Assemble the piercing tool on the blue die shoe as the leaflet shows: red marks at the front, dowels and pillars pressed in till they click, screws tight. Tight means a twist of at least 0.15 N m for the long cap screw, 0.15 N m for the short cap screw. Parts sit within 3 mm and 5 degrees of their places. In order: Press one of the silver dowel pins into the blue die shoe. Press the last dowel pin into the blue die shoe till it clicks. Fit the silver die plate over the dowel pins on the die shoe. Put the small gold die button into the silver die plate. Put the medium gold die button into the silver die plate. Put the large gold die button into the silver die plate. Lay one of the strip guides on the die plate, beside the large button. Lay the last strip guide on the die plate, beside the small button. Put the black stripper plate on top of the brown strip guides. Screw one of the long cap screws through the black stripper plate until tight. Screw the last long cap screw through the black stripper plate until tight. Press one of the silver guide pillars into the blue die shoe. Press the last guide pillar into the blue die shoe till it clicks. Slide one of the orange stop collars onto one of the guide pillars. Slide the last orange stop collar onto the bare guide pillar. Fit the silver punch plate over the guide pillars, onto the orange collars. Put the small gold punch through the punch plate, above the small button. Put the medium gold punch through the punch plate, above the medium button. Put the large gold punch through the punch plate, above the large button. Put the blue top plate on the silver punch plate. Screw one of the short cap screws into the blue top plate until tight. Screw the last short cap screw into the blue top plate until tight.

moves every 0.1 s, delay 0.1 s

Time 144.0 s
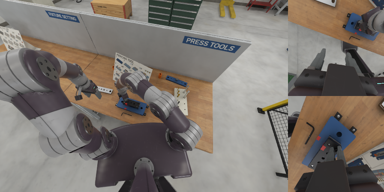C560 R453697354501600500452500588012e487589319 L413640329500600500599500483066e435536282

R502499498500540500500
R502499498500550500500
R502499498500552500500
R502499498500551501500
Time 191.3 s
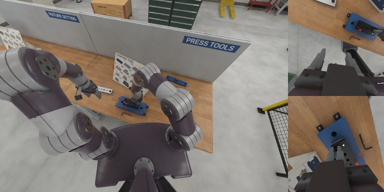C560 R482696343501600499436500423011e501577318 L413640329500600500599500483066e435535282

R501499499500501500510
R501499499500501500509
R501498499501500500515
R502492499
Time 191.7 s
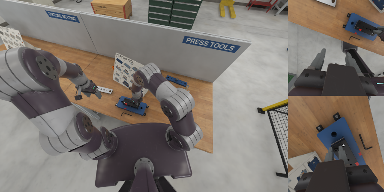C560 R482696343501600500436500423020e501577318 L413640329500600500599500483066e435535282

R507487500
R522487503
R538490507499499501500
R553491510e532487513 Le501500500
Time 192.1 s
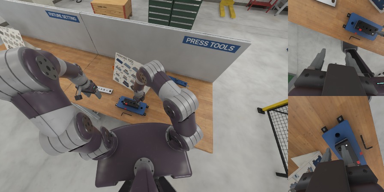C560 R488692344501600500436501423036e505573318 L413640329500600500599500483066e435535282

R564491512500499500500
R567491513500498499500
R567491512500498499500
R568490512500498499500
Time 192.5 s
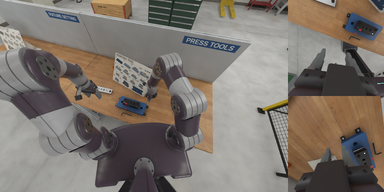C560 R514688350499600499438499422036e520567322 L413640329500600500599500483066e435536282

R568489512
R569490512500499499500
R568490513500498499500
R567490513
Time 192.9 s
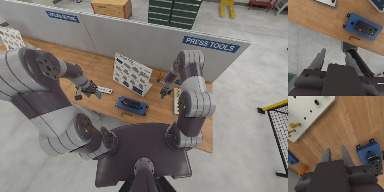C560 R542684355499600500440499420036e540564324 L413640329500600500599500483066e435536282

R568490513500498498500
R568490512
R568490512500498499500
R565490512
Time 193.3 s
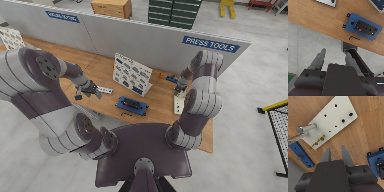C560 R571680361499600500442499419036e557565323 L413640329500600500599500483066e435536282

R559491511500499499500
R548493509
R534495506500499499500
R519496503
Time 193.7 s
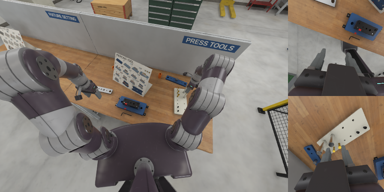C560 R593677366498600499443498418036e570569323 L413640329500600500599500483066e434536282

R507497501
hold
hold
hold
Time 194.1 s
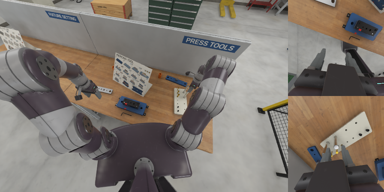C560 R597676366499600499443499418036e573571323 L413640329500600500599500483066e434536282

hold
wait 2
R498499499
hold
hold
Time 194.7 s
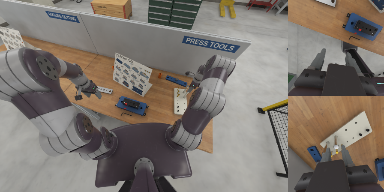C560 R596677366499600499443499418036e573570323 L413640329500600500599500483066e434536282

hold
R499506499500500499500
R499512499
R499515499
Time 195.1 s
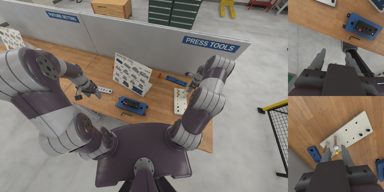C560 R596678367500600499443499418036e573571323 L413640329500600500599500483066e434536282

R499516499501500499500
R499516499
R500515499
R500513499
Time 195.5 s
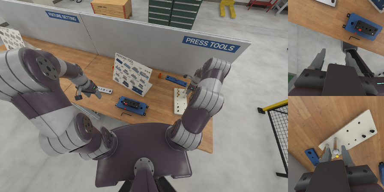C560 R596686366501600500443500418036e573576325 L413640329500600500599500483066e434536282

R500510499
R500505499
hold
hold
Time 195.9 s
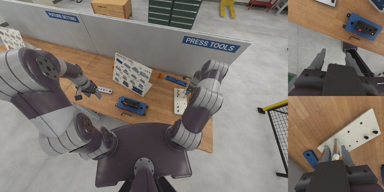C560 R596690366501600500443500418036e574579326 L413640329500600500599500483066e434536282

R499499499500500500464
hold
hold
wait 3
R500493499
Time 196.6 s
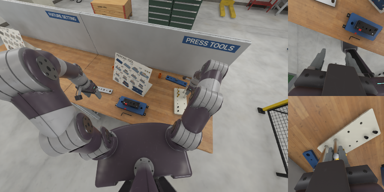C560 R596690366501600499443500418020e574579326 L413640329500600500599500483066e434536282

R499487499
R499482498
R496482495
R486483486500499500500
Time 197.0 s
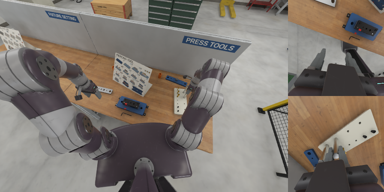C560 R596685366501600500443500418020e573574324 L413640329500600500599500483066e434535282

R473485475
R461484464
R452482456499499500500
R446483455
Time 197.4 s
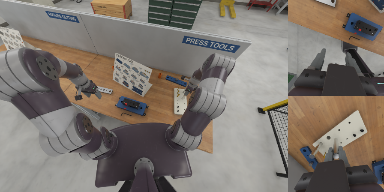C560 R586680357501600500444501417020e567565319 L413640329500600500599500483066e434536282

R443486459499499501500
R439490464499498501500
R437493470
R434496476499499501500
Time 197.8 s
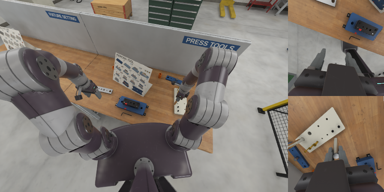C560 R559674339502600500446501416020e549552310 L413640329500600500599500483066e434536282

R433499480500499502500
R431501484500498502500
R431502489
R431505497499499501500
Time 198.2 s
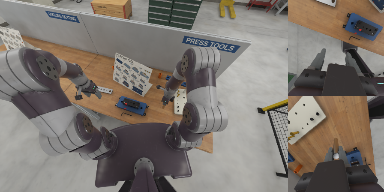C560 R534674332502600500447501415020e536551308 L413640329500600500599500483066e435536282

R432507503
R433509508500499501500
R439509511
R451507509501499502500
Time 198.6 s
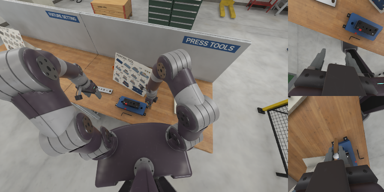C560 R506677333502600499449501414020e518555309 L413640329500600500599500483066e435536282

R464504506501499502500
R481501503
R493500501
hold
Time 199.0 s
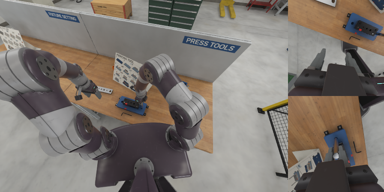C560 R490680336501600500450501414020e509560310 L413640329500600500599500483066e435536282

hold
hold
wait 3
R502498499
hold
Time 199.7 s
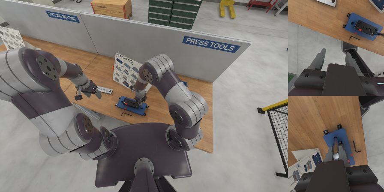C560 R489680337501600500450500414020e508560310 L413640329500600500599500483066e435536282

hold
hold
R501504500
R501510500
